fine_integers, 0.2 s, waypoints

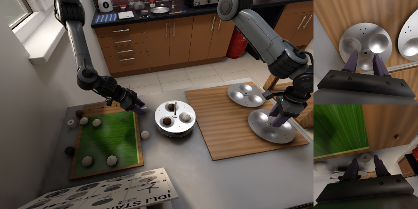R 252 -151 26, 2 59 -81, -100 4 0, 47. L 480 381 62, 0 0 -100, -87 49 0, 45. Base. Camera 755 -148 587, -67 10 -74, 20 98 -5
25225,-15084,2647,-18194,18946,5955,4698,47980,38059,6228,-15827,27112,51,4502,0,0,0

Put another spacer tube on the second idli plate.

25186,-15081,2429,-18204,18968,5956,1598,47984,38049,6221,-15829,27115,47,4502,14,-7,2
